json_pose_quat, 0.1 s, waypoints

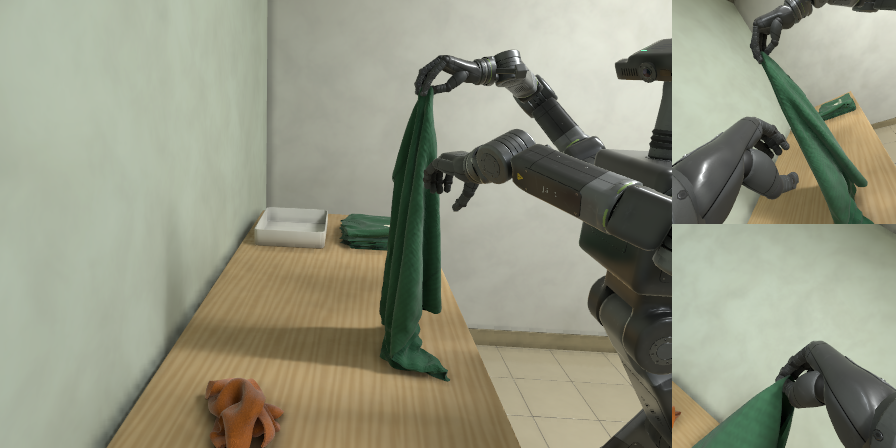R 466 -150 638, 67 22 -71, 67 22 71, 0, tips 9 53 119, 20 54 125, 2 60 127, -12 51 122, -28 52 109. L 424 64 450, 10 -51 -86, -37 78 -51, 35, tips 15 -22 124, 21 -72 125, 4 -72 125, -13 -73 122, -28 -75 109. Base. Camera 610 1054 678, 4 -96 -29, -100 -6 5
{"right": {"position": [0.466, -0.150, 0.638], "rotation": [0.225, 0.542, 0.749, 0.309], "gripper": 0.000, "thumb": [0.009, 0.053, 0.119], "index": [0.020, 0.054, 0.125], "middle": [0.002, 0.060, 0.127], "ring": [-0.012, 0.051, 0.122], "little": [-0.028, 0.052, 0.109]}, "left": {"position": [0.424, 0.064, 0.450], "rotation": [0.000, 0.195, -0.943, 0.269], "gripper": 0.035, "thumb": [0.015, -0.022, 0.124], "index": [0.021, -0.072, 0.125], "middle": [0.004, -0.072, 0.125], "ring": [-0.013, -0.073, 0.122], "little": [-0.028, -0.075, 0.109]}, "base": [0.000, 0.000, 0.000]}

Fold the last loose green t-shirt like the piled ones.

{"right": {"position": [0.466, -0.144, 0.667], "rotation": [0.243, 0.551, 0.731, 0.321], "thumb": [0.019, 0.074, 0.105], "index": [0.020, 0.037, 0.116], "middle": [0.005, 0.046, 0.119], "ring": [-0.012, 0.051, 0.121], "little": [-0.028, 0.053, 0.109]}, "left": {"position": [0.415, 0.102, 0.434], "rotation": [0.036, 0.209, -0.926, 0.313], "gripper": 0.049, "thumb": [0.015, -0.014, 0.124], "index": [0.021, -0.079, 0.125], "middle": [0.004, -0.080, 0.125], "ring": [-0.013, -0.080, 0.122], "little": [-0.028, -0.081, 0.110]}, "base": [0.000, 0.001, 0.000]}
